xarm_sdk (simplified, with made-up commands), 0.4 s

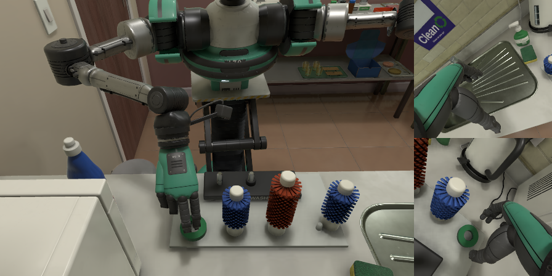R 573 -152 82, -3 0 -100, 100 7 -3, 67, tips 15 5 125, 23 88 126, 6 88 125, -10 40 66, -22 39 59. L 518 354 322, 0 0 -100, -100 0 0, 96, tips 15 12 123, 21 -106 124, 4 -106 125, -13 -107 122, -28 -104 102. Camera 909 -119 546, -76 2 -64, 6 100 -4
right.set_servo_cartesian([572.9, -151.9, 82.2, -178.5, -0.1, 94.2])
right.set_gripper_position(596)
right.move_thumb(15.0, 5.4, 124.5)
right.move_index(23.4, 87.7, 125.6)
right.move_middle(6.0, 87.8, 125.3)
right.move_ring(-10.1, 40.5, 66.2)
right.move_little(-21.7, 38.7, 59.3)
left.set_servo_cartesian([518.5, 353.9, 321.7, -180.0, 0.0, -90.0])
left.set_gripper_position(850)
left.move_thumb(15.1, 12.0, 123.1)
left.move_index(21.1, -105.7, 124.2)
left.move_middle(4.0, -106.2, 125.3)
left.move_ring(-12.5, -106.9, 121.5)
left.move_little(-28.1, -104.4, 102.2)

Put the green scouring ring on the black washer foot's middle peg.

right.set_servo_cartesian([580.0, -147.5, 58.0, -179.1, -0.5, 94.4])
right.set_gripper_position(601)
right.move_thumb(15.1, 5.0, 124.3)
right.move_index(23.4, 87.8, 125.6)
right.move_middle(6.0, 87.9, 125.3)
right.move_ring(-10.1, 40.4, 66.5)
right.move_little(-21.4, 38.7, 59.2)
left.set_servo_cartesian([518.3, 353.8, 321.9, -179.9, 0.0, -89.9])
